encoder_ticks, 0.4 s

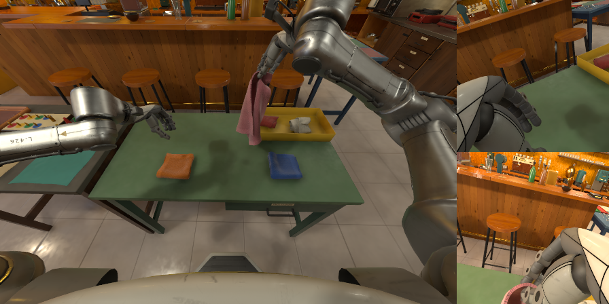R joints 69 50 -38 127 53 -97 95, 637 -106 1204, 18 37 -91, 97 -22 10, 0, tips 17 43 133, 25 57 135, 6 59 135, -11 53 132. L joints 48 82 -55 139 49 -53 82, 558 222 1026, 2 -34 -94, -100 8 -5, 30, tips 15 -28 134, 24 -73 135, 6 -74 135, -11 -74 131. Torso joints 721. Base. Head 0 50. Camera 133 1 1415, 64 0 -77, 0 -100 0
2832,2620,1614,3488,2650,941,3127,0,17,43,133,25,57,135,6,59,135,-11,53,132,2596,2979,1428,3625,2602,1448,2985,30,15,-28,134,24,-73,135,6,-74,135,-11,-74,131,721,0,0,2048,2047,2616

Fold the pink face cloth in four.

2919,2608,1514,3468,2648,868,3237,0,18,58,128,23,48,131,6,55,133,-11,53,132,2598,2981,1429,3626,2606,1448,2985,29,15,-28,134,25,-74,135,6,-74,135,-11,-74,131,719,0,0,2048,2047,2616
